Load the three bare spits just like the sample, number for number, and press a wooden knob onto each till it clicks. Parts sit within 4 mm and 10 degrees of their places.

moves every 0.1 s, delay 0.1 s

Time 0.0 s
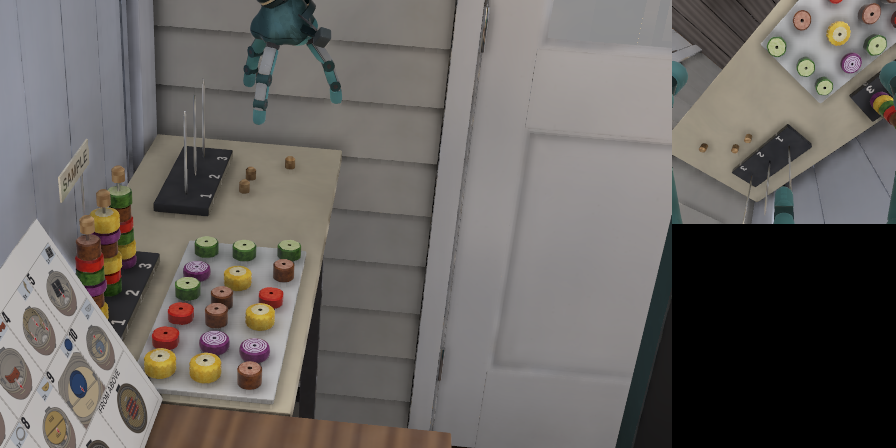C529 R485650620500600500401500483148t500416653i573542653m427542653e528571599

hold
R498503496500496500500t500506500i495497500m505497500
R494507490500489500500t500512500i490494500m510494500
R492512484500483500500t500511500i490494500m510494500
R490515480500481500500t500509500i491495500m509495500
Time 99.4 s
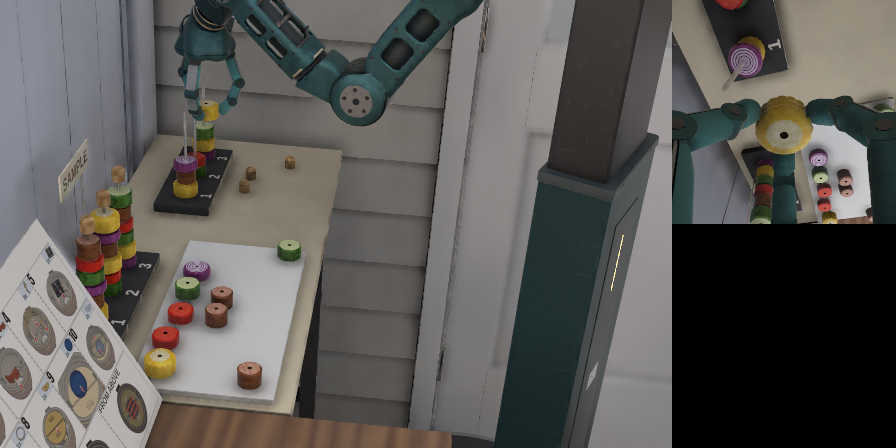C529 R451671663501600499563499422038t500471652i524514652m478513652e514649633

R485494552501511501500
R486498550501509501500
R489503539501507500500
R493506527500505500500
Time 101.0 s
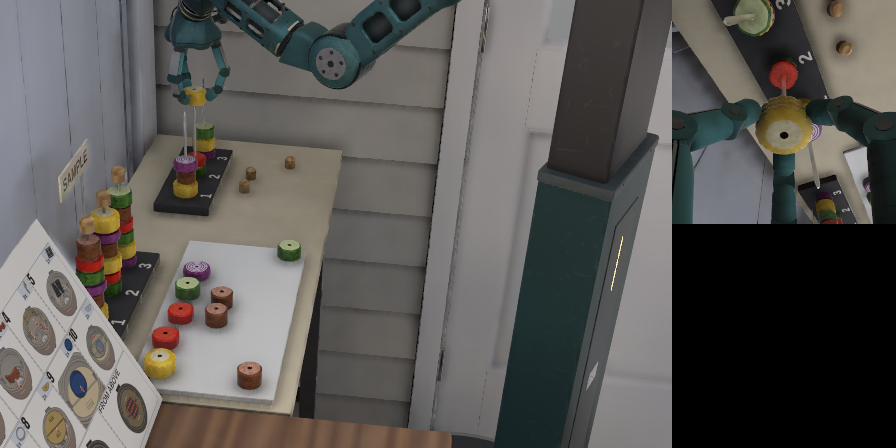C529 R444680686500600500550499413038t500471652i524514652m478513652e509642644

R500537500
R500537500
R500534500501500501500
R500526500
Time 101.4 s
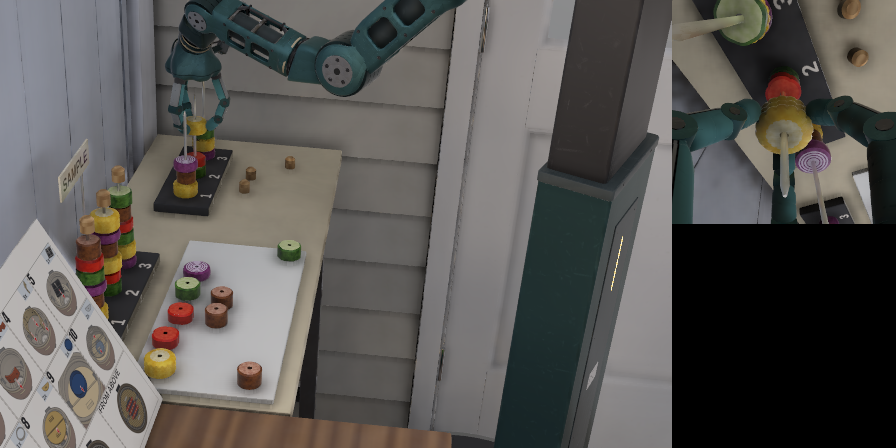C529 R444695686500600500550500413038t500471652i524514652m478513652e512644643

R500517499i493495497m506496498
R500508500
hold
R500500500
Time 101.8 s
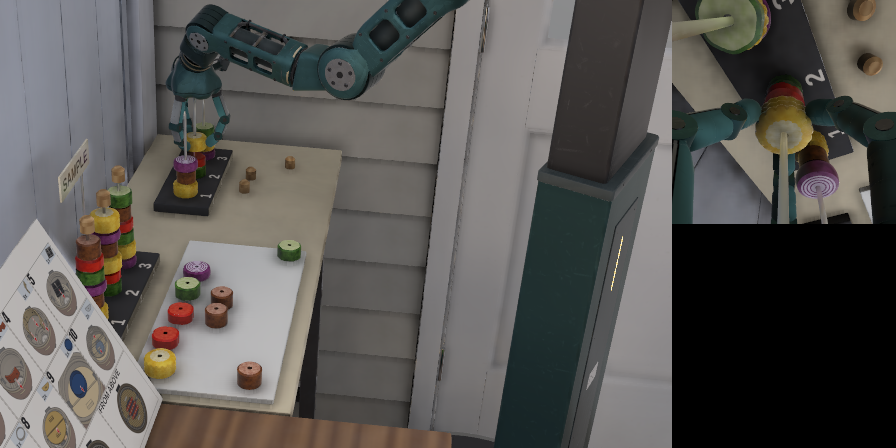C529 R444700686500600500550500413038t500471652i524514652m477513653e512645642

hold
Rt500503499i495497498m505497498
Rt500501500i498499500m502499500
R500500500t500499500i501500500m499500500
Rt500499500i501501500m499501500
R500497501t500498500i502501500m498501500
R500486501t500497500i502501500m498501500
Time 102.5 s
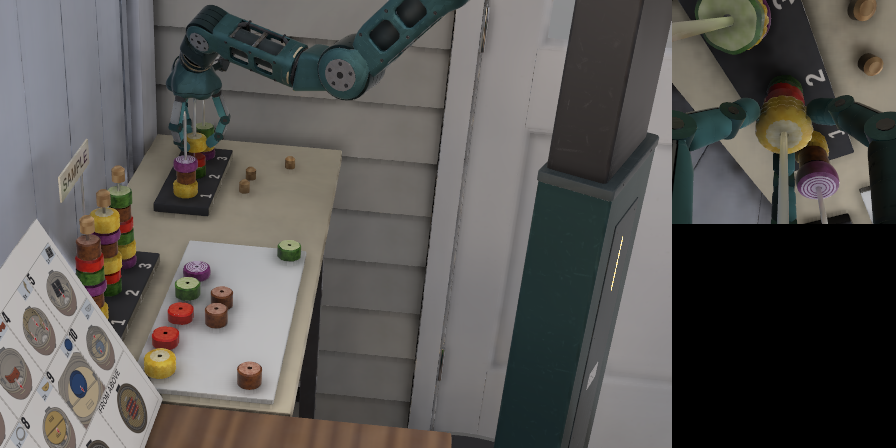C529 R444700686500600500550500413041t500470652i525515652m476514653e512645642

R500473501t500494500i505503500m494503500
R500459501t500496500m494504500
R501448500i504502500
R503445495
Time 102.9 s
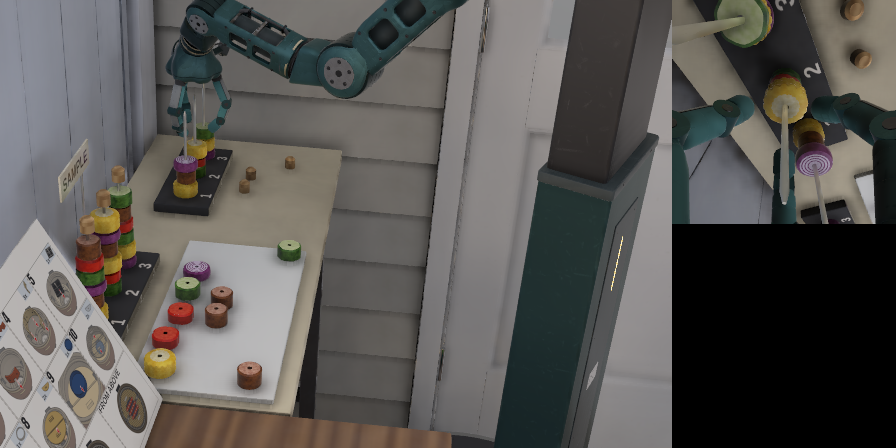C529 R444687687499600501550501413052t500465652i529517652m471517653e511643643

R508450488
R516468475
R525488463
R530508456
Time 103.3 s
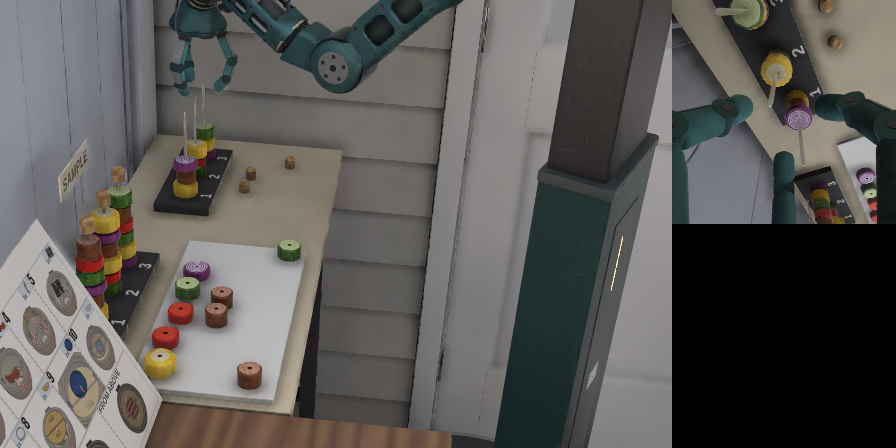C529 R449670680499600501550501413054t500465652i531518653m469518653e512646639

R530519455
R530526456
R529528457
R528530458
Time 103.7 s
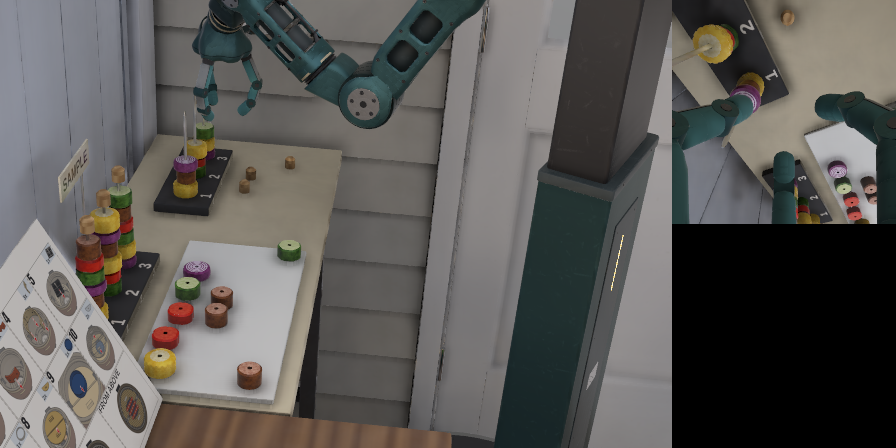C529 R461677661499600501550501413054t500465652i531518653m469518653e526656628

R528531459499500499500
R528532459
R528531459
R527531459
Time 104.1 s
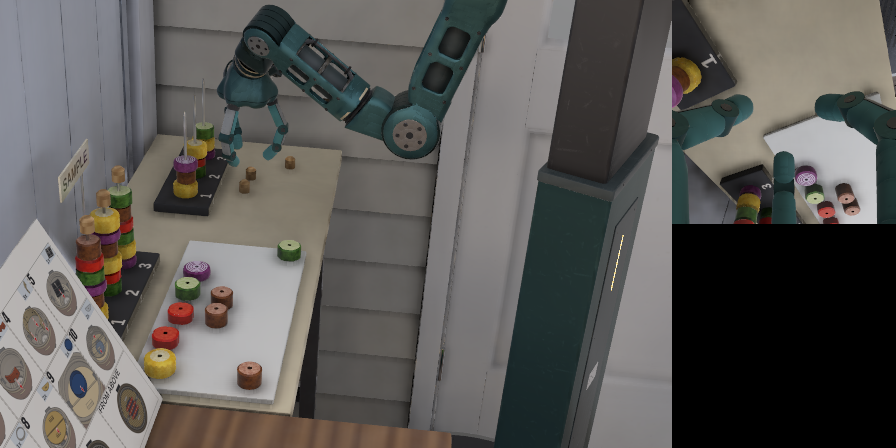C529 R473690644500600500550500413054t500465652i531518653m469518653e543662621

R527531460
R527531460
R526530462
R521525469
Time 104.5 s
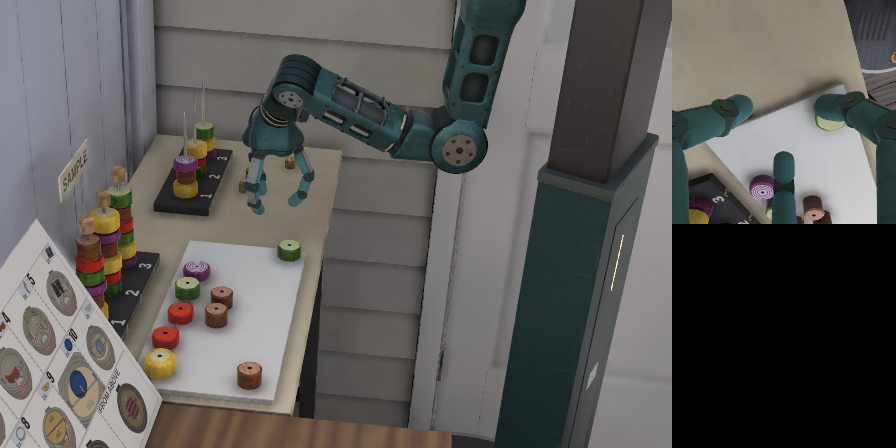C529 R485703628500600501550501413054t500465652i531518653m469518653e559664619

R515518477
R508509488
R503503496
R500500500
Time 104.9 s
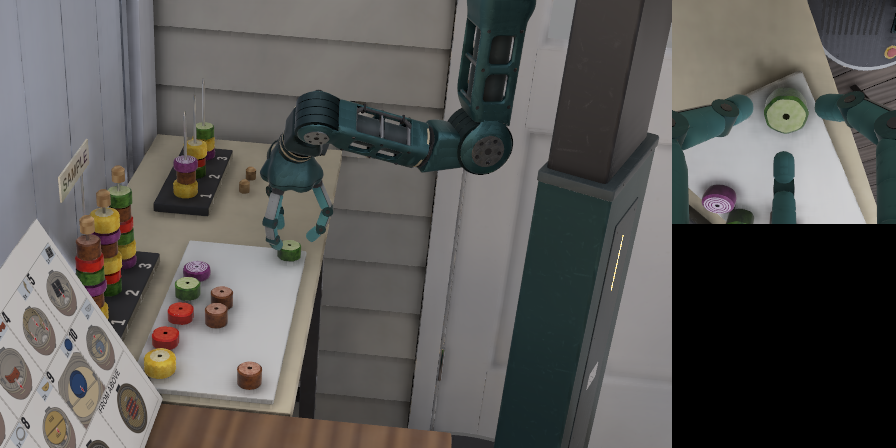C529 R491709620500600500550501413054t500465652i531518653m469518653e563664619

hold
R500500500500501500500
R500500500
R500504500t500504500i495497500m505497499
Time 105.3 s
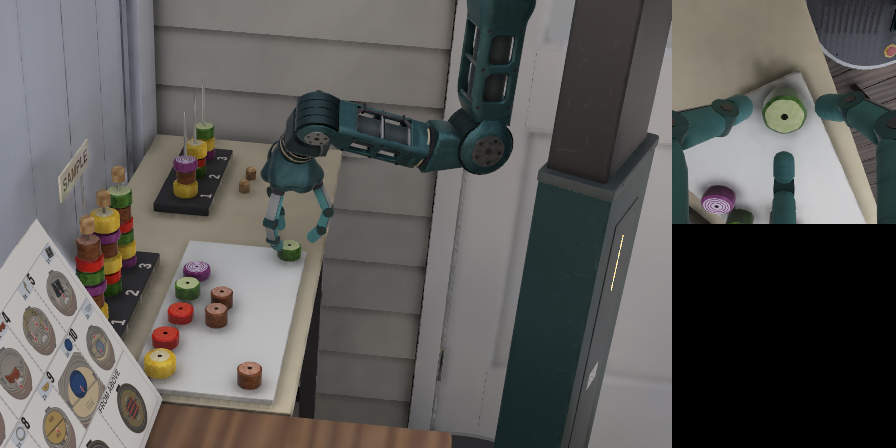C529 R491710620500600500549500413054t500465652i531518653m469518653e562664619

R500512500
R500517500t500504500m505497500
R500516500t500504500i495497500m504498500
R500511500t500504500i495497500m504498500
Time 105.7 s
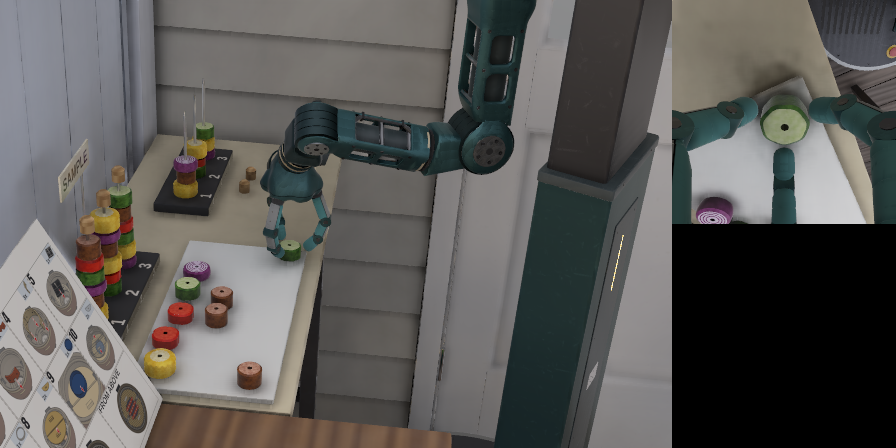C529 R491715620500600500549500413043t500470652i526515653m474515653e563664620

Rt500504500m505497500
R500501500t500504500i495497500
Rt500504500i498499500m502499500
Rt500499500
Rt500502499i495497498m506497498
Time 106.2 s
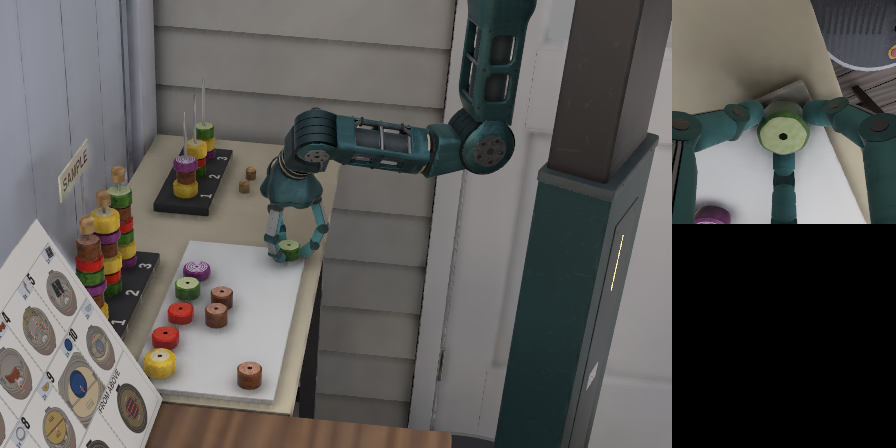C529 R491717620500600500549500413035t500473652i522512653m478513653e563664620

Rt500505498i492495496m509495496
R500494500
R500483500
R498470502m507496497
R494458505
R488453512
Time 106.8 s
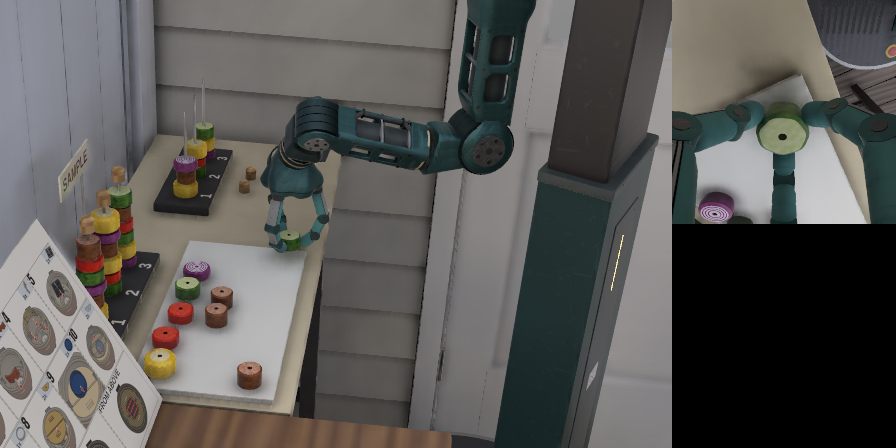C529 R490708620500600500549500413033t500474652i521512652m478512652e561664619

R480456519
R474462526
R470467530
R468471532500499500500
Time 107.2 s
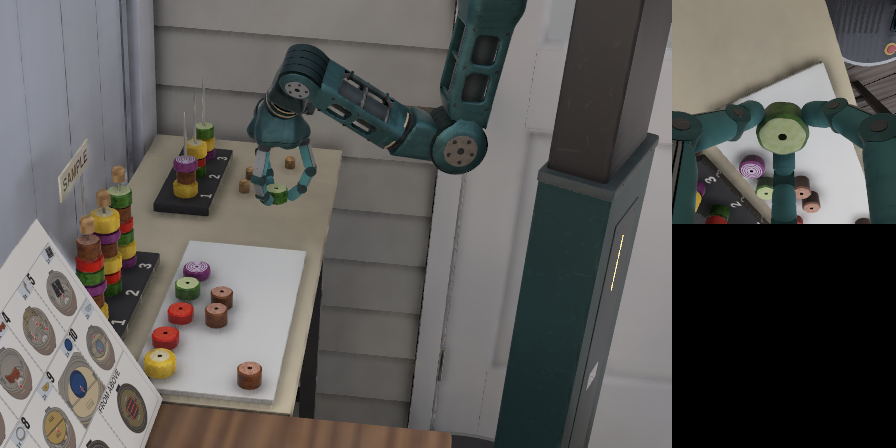C529 R481690628500600500549500413033t500474652i521512652m478512652e546663618

R467475534
R466478535
R465480535
R464482536
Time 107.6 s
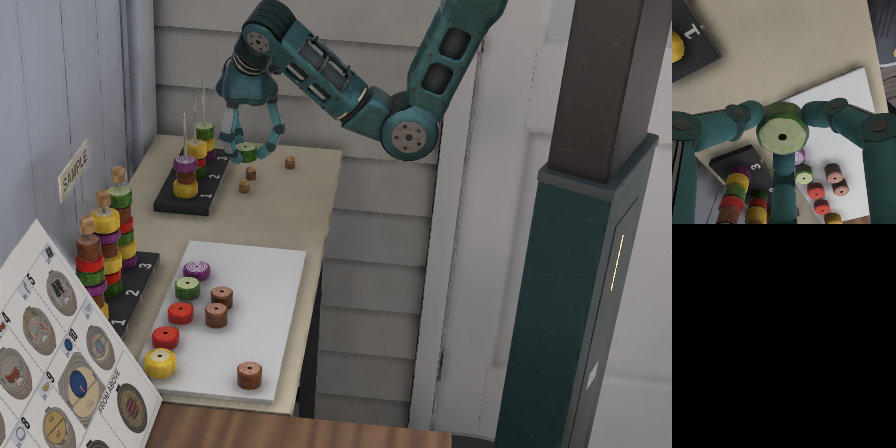C529 R467680642500600500550499413033t500474652i521512652m478512652e529657623

R463484537
R463486537
R464488536
R468491532
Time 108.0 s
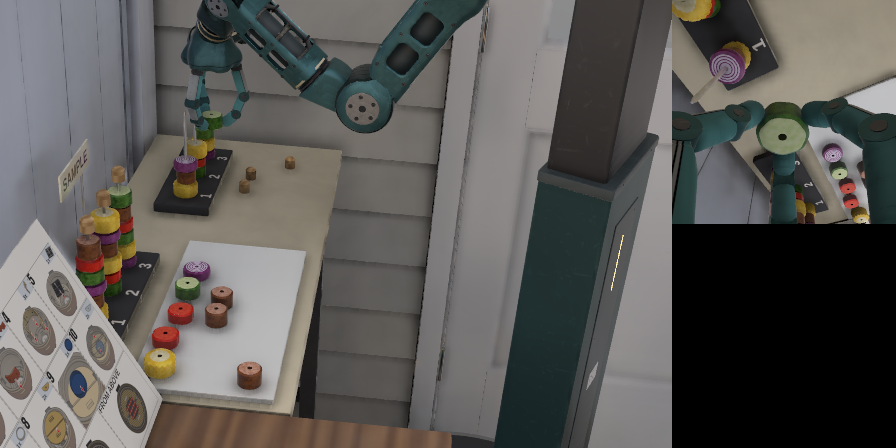C529 R451674658500600499550499413033t500474652i521512652m478512652e513649631

R476496525
R485499515
hold
hold
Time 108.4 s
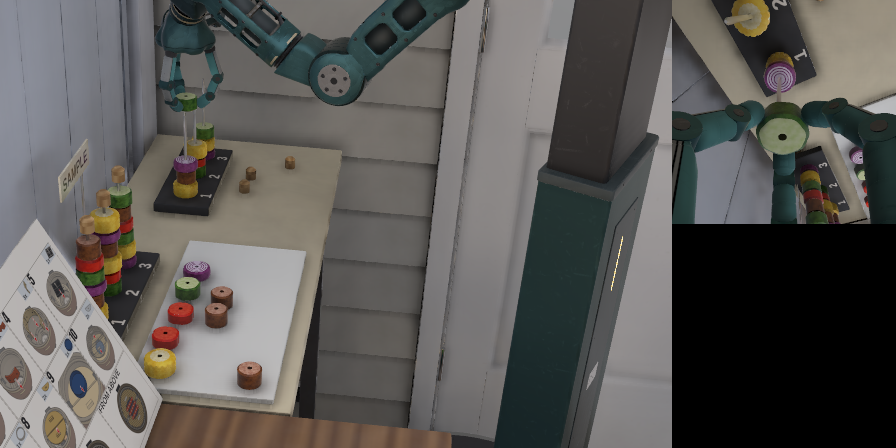C529 R442672667500600500550499413033t500474652i521512652m478512652e508644635

hold
hold
R500504500
R500509500
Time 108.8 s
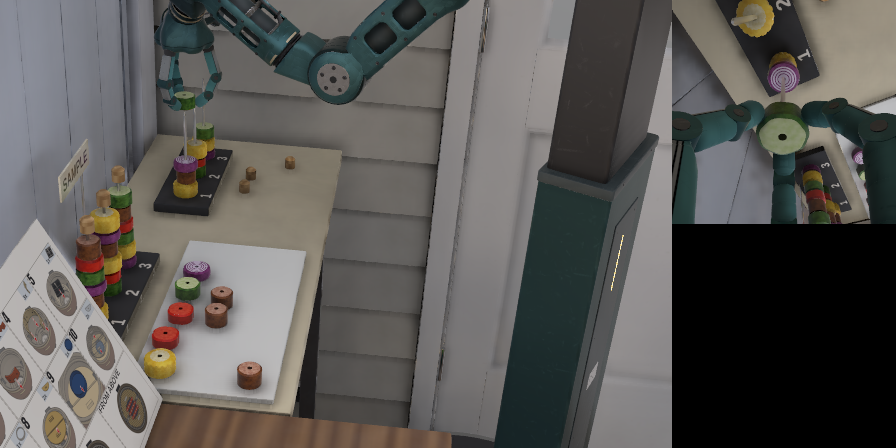C529 R442672666500600500550500413033t500474652i521512652m478512652e508644634

R500512500
R500515500
R500523500
R501532500
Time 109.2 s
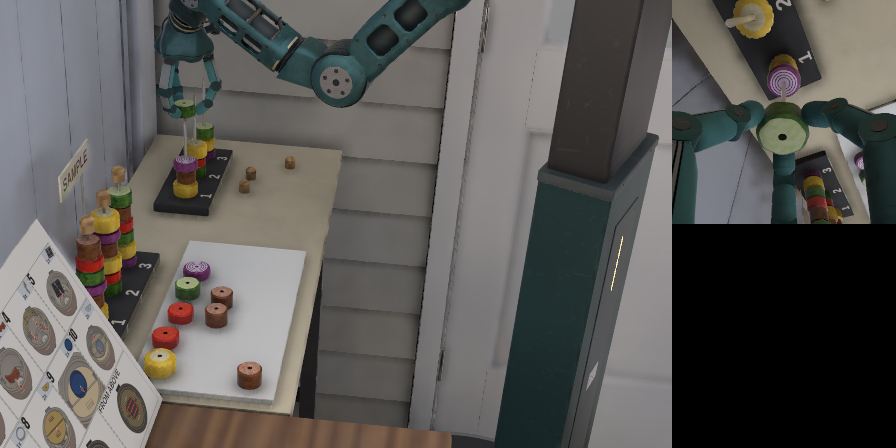C529 R442678666500600500550500413033t500474652i521512652m478512652e510646634

R501538500
R500538500i494496497m506495497
R500531500t500505498m506495497
R500521500i494496498m506495497
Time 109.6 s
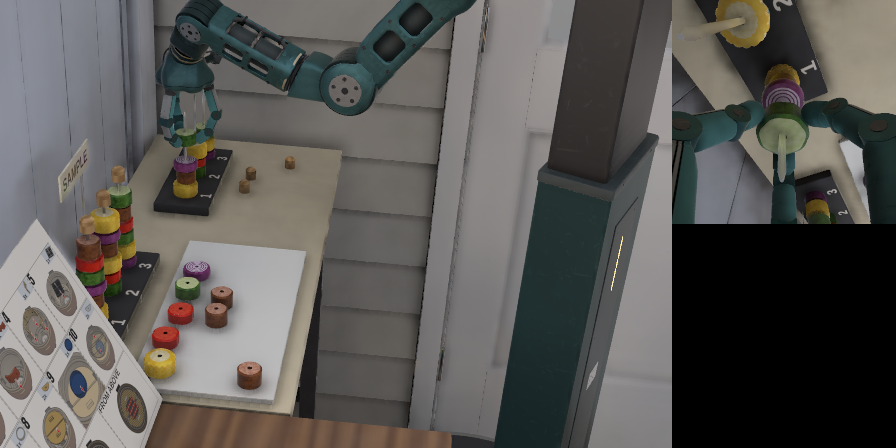C529 R443693666500600500550500413033t500474652i521512652m478512652e513648633

R500510500m506495497
Rm506495498
R500500500m506495498
Rm506495498
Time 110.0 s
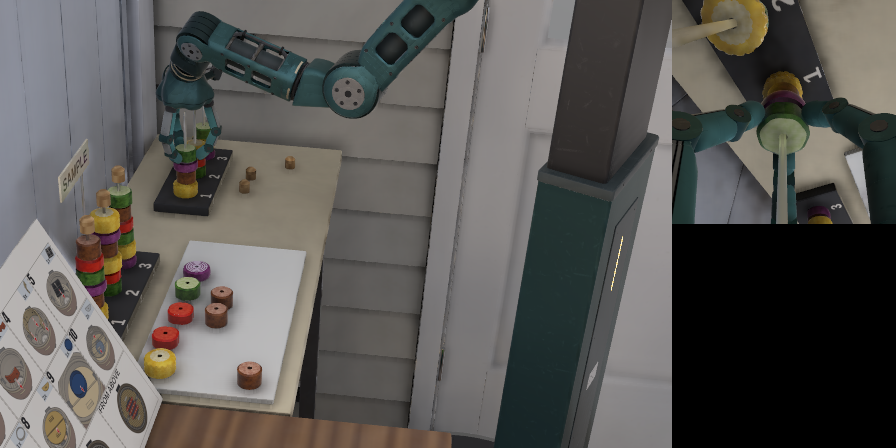C529 R442697666500600500550500413033t500475652i521512652m478513652e514649633

Rt500503499i495497498m505496498
R500500500t500501499i498499499m502499499
Rt500499500i501500500m499500500
Rt500499500i501501500m499501500
R499497500t500498500i502501500m498501500
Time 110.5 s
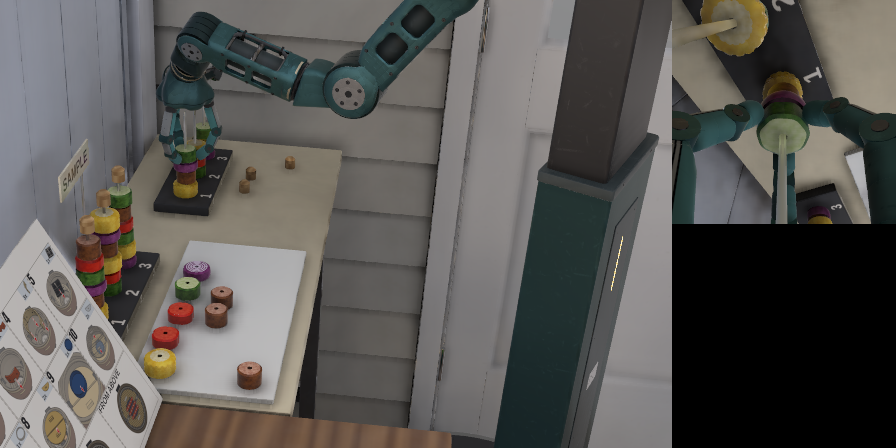C529 R442697667500600500550500413036t500473652i522513653m477513653e514649633

R499486500t500498500i502501500m498501500
R499473500500499500500t500494500i506504500m495503500
R499458500m495503500
R500448499500499500500i505503500
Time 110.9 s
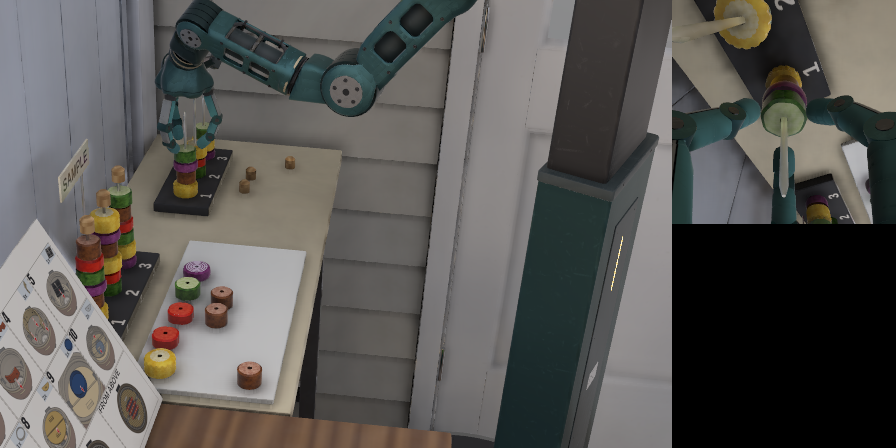C529 R442687666500600500551500414046t500468652i527516653m473516653e512647633

R502446490500498499500
R505454477500498499500t500499501
R509473461500498499500
R511491449500498500500
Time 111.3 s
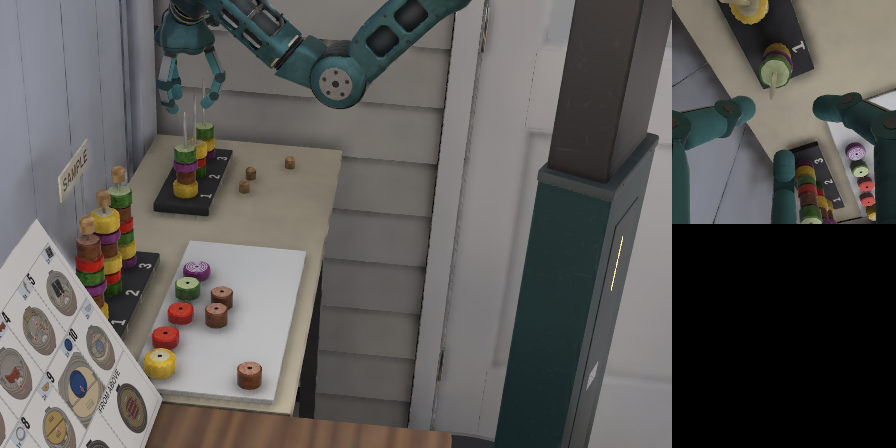C529 R444668658500600500553501415051t500466653i529517653m471517653e509645630

R513507444500497499500
R512515445
R512521447499497499500
R511523448499497500500
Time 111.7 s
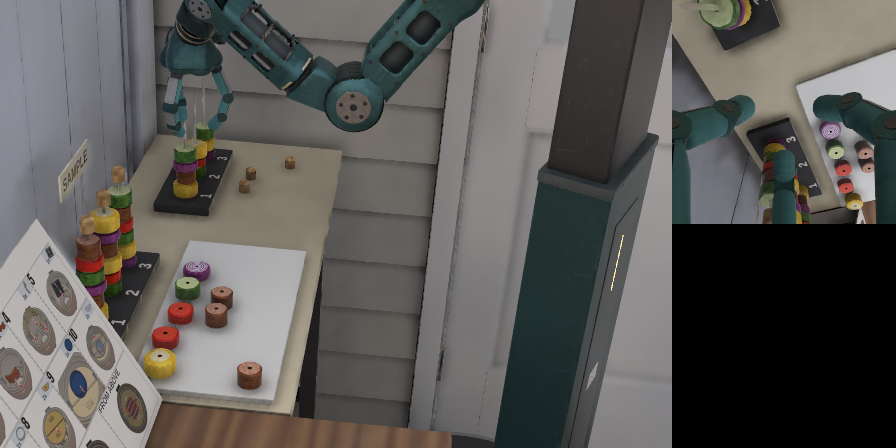C529 R450673635500600501556500417051t500466653i529517653m471517653e515651619

R512525448499497500500
R512526448500498500500
R512527448500498500500
R511527449500497500500
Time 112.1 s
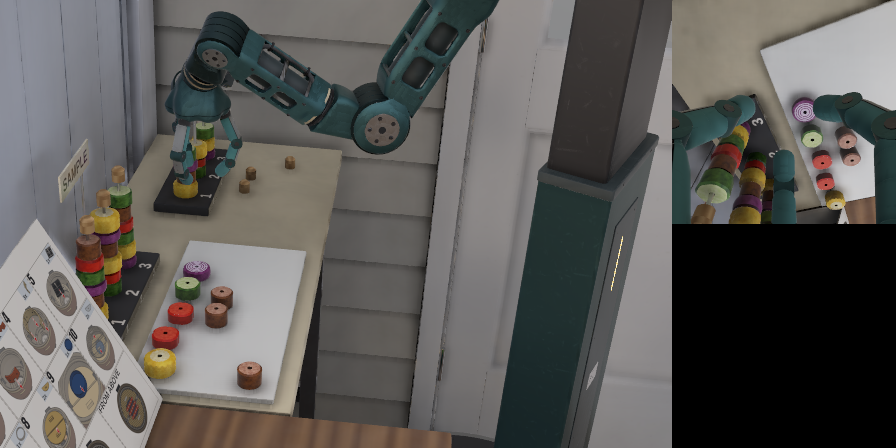C529 R455684613500600501559501419051t500466653i529517653m471517653e524655611

R510527450499497500500
R511528450499498500500
R511528449499498500500
R511528449
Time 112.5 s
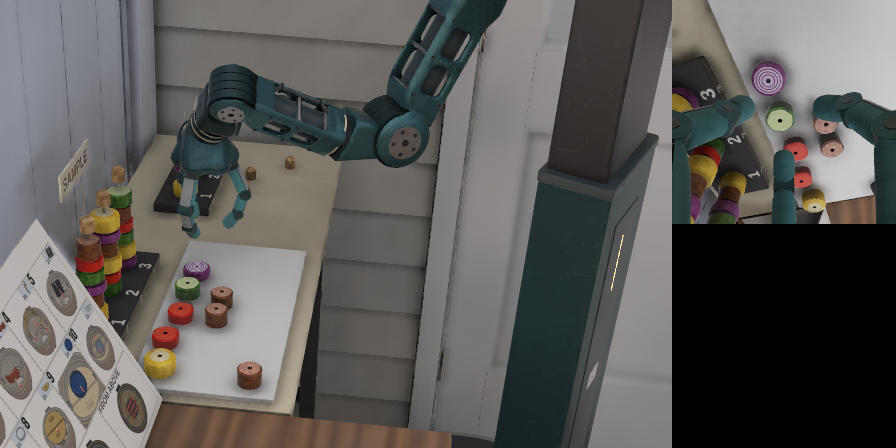C529 R460696592500600501562501421051t500466653i529517653m471517653e529656604

R511527450499498500500
R511526452500498500500
R509521461
R506515472499499500500
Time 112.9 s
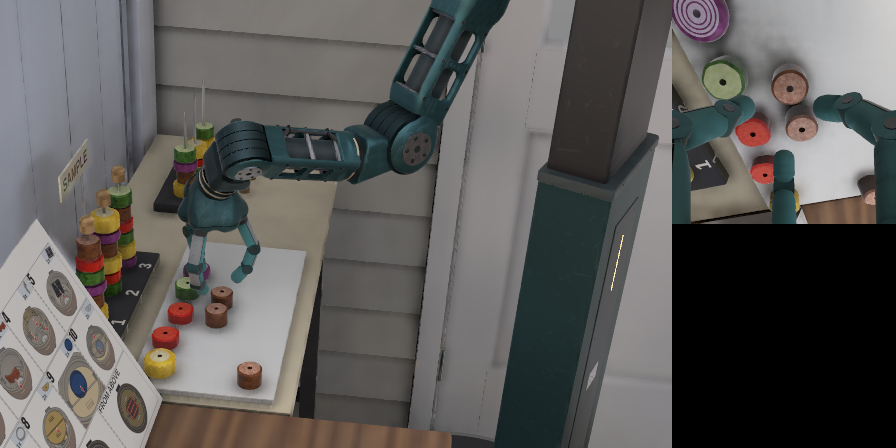C529 R465707573500600501564501423051t500466653i529517653m471517653e529655597

R503508485
hold
hold
hold
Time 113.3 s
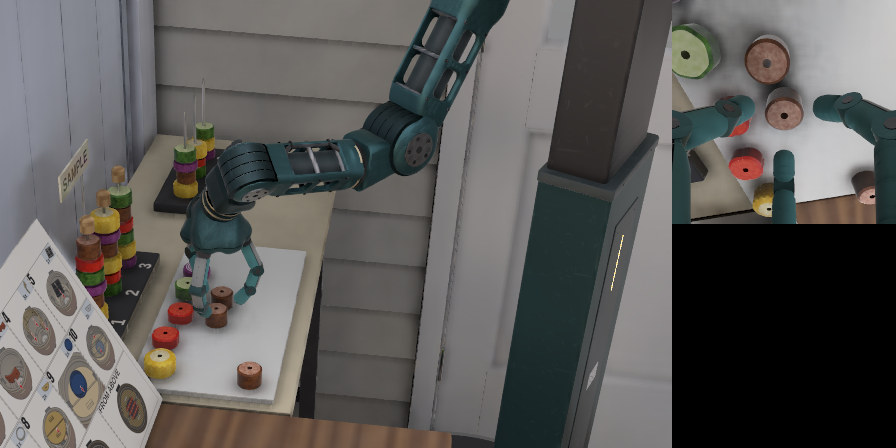C529 R465709569500600500564500423051t500466653i529517653m471517653e529654595

hold
R500508500t500504500i497498500m503498500
R500516500t500506500i495497500m505497500
R500518500t500506500
